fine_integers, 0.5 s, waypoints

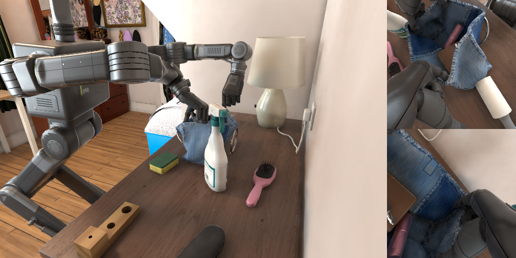R 500 -10 125, 2 -25 -97, 97 -24 8, 70, tips 16 -12 123, 15 103 125, 6 44 74, -10 40 66, -22 39 59. L 608 186 159, 4 39 -92, 34 86 38, 67, tips 15 12 123, 15 -97 126, 6 -43 75, -10 -40 66, -21 -39 60. Base. Camera 615 -794 472, -15 90 -40, 99 16 -2
49993,-1050,12500,23122,17923,-2020,6997,1582,-1173,12273,1514,10295,12461,641,4353,7434,-1005,4047,6585,-2161,3897,5937,60823,18594,15903,-5457,-30034,-6154,6731,1519,1198,12304,1528,-9717,12608,623,-4348,7455,-1004,-4015,6629,-2087,-3915,5967,0,0,0

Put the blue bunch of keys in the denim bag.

49962,-2507,14383,23438,18069,-2686,7269,1516,-1219,12254,1521,10642,12363,642,4387,7376,-1008,4051,6601,-2100,3878,5910,61238,18405,16613,-5467,-30028,-6177,7134,1523,1207,12344,1528,-10484,12402,616,-4385,7459,-1009,-4016,6586,-2052,-3918,5969,-1,1,3
